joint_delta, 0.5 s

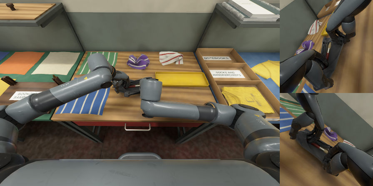R joints 39 41 -67 131 12 -95 83, 460 -21 821, 5 1 -100, 100 1 5, 0, tips 17 43 121, 24 56 124, 6 56 123, -13 52 121. L joints 35 56 -46 127 52 -73 27, 495 103 818, -13 11 -99, -75 64 17, 45, tips 16 -16 123, 26 -78 124, 6 -77 124, -15 -77 121. Torso joints 560. Base. Head 0 55. Camera 122 0 1304, 57 0 -82, 0 -100 0

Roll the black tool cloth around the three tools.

Rt501506498i500495498m500499499r500500500 L493507503508501501501488t500494500i500505500m500505500r500506500 B500500500
